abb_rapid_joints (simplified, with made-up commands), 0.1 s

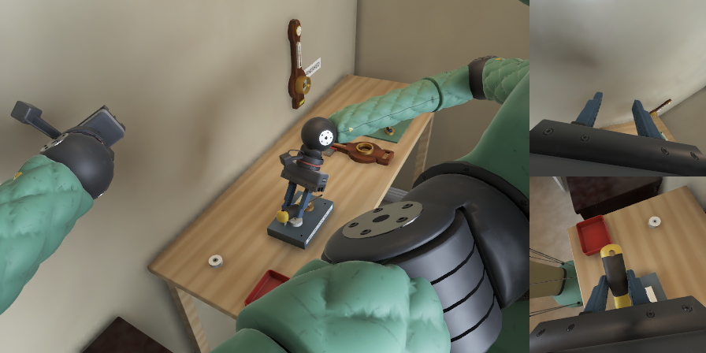R joints 65 40 -87 120 -98 58 -32, 573 37 144, -13 54 -83, 96 28 3, 33. L joints 56 100 -51 143 27 -32 -83, 617 411 536, 95 -24 -21, -14 -91 39, 52. Torso joints 825. Camera -56 457 848, 69 -38 -61, -55 -83 -10
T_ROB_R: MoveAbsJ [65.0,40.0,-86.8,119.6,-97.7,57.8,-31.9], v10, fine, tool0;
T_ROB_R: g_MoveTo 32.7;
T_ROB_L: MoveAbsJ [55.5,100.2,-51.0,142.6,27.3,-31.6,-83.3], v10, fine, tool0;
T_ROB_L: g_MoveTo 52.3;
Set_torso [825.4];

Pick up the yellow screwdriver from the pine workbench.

T_ROB_R: MoveAbsJ [63.4,38.8,-83.3,116.7,-95.6,52.4,-29.7], v300, fine, tool0;
T_ROB_R: g_MoveTo 22.9;
T_ROB_L: MoveAbsJ [55.6,100.3,-51.0,142.6,27.4,-31.6,-83.2], v10, fine, tool0;
